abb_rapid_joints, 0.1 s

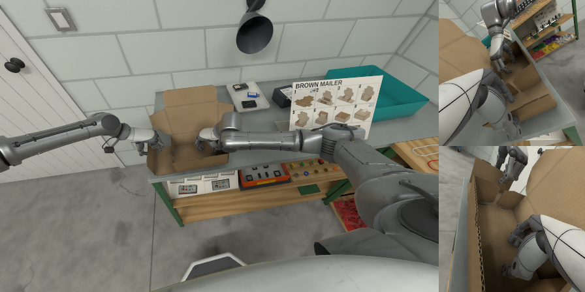R joints 47 42 -70 102 42 -46 26, 622 -73 798, 1 -1 -100, 65 76 0, 45, tips 13 18 134, 25 80 134, 7 78 135, -11 45 65. L joints 62 53 -76 94 108 -40 -47, 629 152 838, 1 -8 -100, -11 99 -8, 19, tips 14 -19 122, 19 -62 124, 6 -47 80, -10 -43 72. Torso joints 750. Base. Head -13 51. Camera 125 -16 1443, 61 -14 -78, -23 -97 0
T_ROB_R: MoveAbsJ [47.1,41.6,-70.2,101.9,42.2,-46.4,26.5], vmax, fine, tool0;
T_ROB_R: g_MoveTo 45.2;
T_ROB_R: Set_thumb [13.2,17.6,133.6];
T_ROB_R: Set_index [25.0,79.8,134.3];
T_ROB_R: Set_middle [6.7,78.1,134.6];
T_ROB_R: Set_ring [-11.1,44.6,64.8];
T_ROB_L: MoveAbsJ [61.5,53.4,-76.4,94.0,107.9,-40.1,-47.4], vmax, fine, tool0;
T_ROB_L: g_MoveTo 19.5;
T_ROB_L: Set_thumb [14.4,-18.7,122.2];
T_ROB_L: Set_index [18.8,-61.9,124.4];
T_ROB_L: Set_middle [6.4,-46.8,80.1];
T_ROB_L: Set_ring [-10.4,-43.0,71.6];
Set_torso [749.5];
Set_base [0.0,0.0,0.0];
Set_head [-13.1,51.0];

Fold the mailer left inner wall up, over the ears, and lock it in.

T_ROB_R: MoveAbsJ [46.0,41.1,-70.6,100.4,41.5,-44.8,25.8], vmax, fine, tool0;
T_ROB_R: g_MoveTo 29.9;
T_ROB_R: Set_thumb [13.2,23.7,133.6];
T_ROB_R: Set_index [25.1,79.0,134.6];
T_ROB_R: Set_middle [6.7,79.0,135.1];
T_ROB_R: Set_ring [-11.1,44.6,64.9];
T_ROB_L: MoveAbsJ [62.5,53.0,-77.2,93.3,107.4,-42.2,-47.5], vmax, fine, tool0;
T_ROB_L: g_MoveTo 16.2;
T_ROB_L: Set_thumb [14.9,-19.7,122.2];
T_ROB_L: Set_index [19.9,-55.8,123.9];
T_ROB_L: Set_middle [6.2,-47.3,79.7];
Set_torso [748.4];
Set_base [0.1,0.0,0.0];
